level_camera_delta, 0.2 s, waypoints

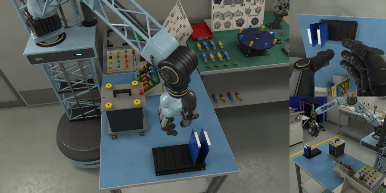R 96 643 436, 8 100 2, -99 8 -11, 16, tips 0 -21 176, 30 18 178, 0 19 178, -30 18 178. Base. Camera 928, -3 75 66, 100 4 0

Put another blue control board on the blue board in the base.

R543513499499500502501t500499500i500500500m500500500r500500500 B500500500
